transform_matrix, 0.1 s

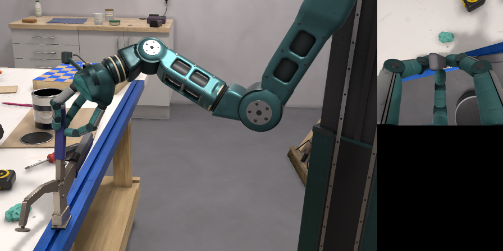R 453 -412 1092, 49 -36 -79, -85 -3 -52, 15, tips 0 -18 151, 15 9 152, -11 7 149. Camera 871 415 1440, -65 -68 -36, -73 68 2
matrix: -0.161 -0.855 0.494 0.453 -0.934 -0.031 -0.357 -0.412 0.320 -0.518 -0.793 1.092; gripper: 0.015; thumb: 0.000 -0.018 0.151; index: 0.015 0.009 0.152; middle: -0.011 0.007 0.149

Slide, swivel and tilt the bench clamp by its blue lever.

matrix: -0.328 -0.806 0.492 0.441 -0.906 0.120 -0.407 -0.410 0.269 -0.579 -0.770 1.089; gripper: 0.000; thumb: 0.000 0.001 0.140; index: -0.014 -0.007 0.131; middle: 0.008 -0.003 0.136
